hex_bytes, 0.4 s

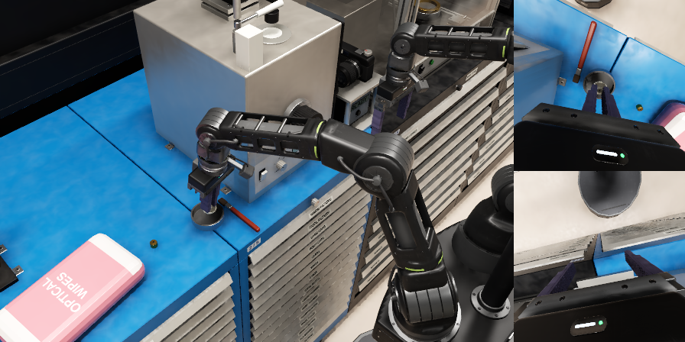R 357 929 1120, 0 100 0, -72 0 -70, 110. L -125 932 830, -14 98 11, -58 1 -81, 13. Camera 996, -1 70 71, 100 1 0

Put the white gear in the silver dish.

8048017FE8008008000008267FD8A0800800800FF6
